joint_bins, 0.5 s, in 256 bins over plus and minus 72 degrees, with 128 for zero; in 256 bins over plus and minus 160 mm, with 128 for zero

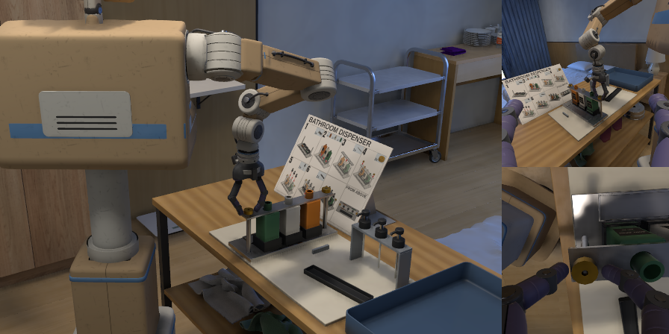R joints 62 56 -102 116 -64 -29 -153, 245 -332 982, 0 0 -100, 47 -88 0, 33, tips 0 -25 146, 0 25 147. L joints 41 44 -34 82 -76 48 107, 364 153 1260, -13 -99 -7, -99 14 -7, 126, tips 0 75 146, 0 -74 147. Torso joints 750. Base. Camera -1429 -368 1784, 93 2 -37, 2 -100 0

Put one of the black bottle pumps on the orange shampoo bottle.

128 128 128 128 128 128 126 48 128 131 128 128 124 128 128 128 128 128 128 128 128 255 128 128 128 128 128 128 128 128 128 128
